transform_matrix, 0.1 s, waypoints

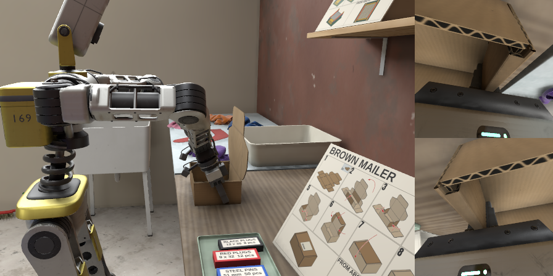R 497 -28 23, 39 -5 -92, 9 100 -2, 10. L 520 191 24, 41 -3 -91, 10 100 1, 9. Base. Camera 227 -1051 484, 20 95 -23, 98 -20 0
right matrix: -0.918 0.094 0.385 0.497 0.079 0.995 -0.054 -0.028 -0.388 -0.019 -0.921 0.023; gripper: 0.010
left matrix: -0.905 0.096 0.415 0.520 0.091 0.995 -0.032 0.191 -0.416 0.009 -0.909 0.024; gripper: 0.009
base: 0.000 0.000 0.000

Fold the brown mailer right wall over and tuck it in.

right matrix: -0.913 0.093 0.396 0.495 0.075 0.995 -0.062 -0.030 -0.400 -0.027 -0.916 0.024; gripper: 0.030
left matrix: -0.905 0.099 0.413 0.516 0.098 0.995 -0.023 0.191 -0.414 0.019 -0.910 0.024; gripper: 0.030
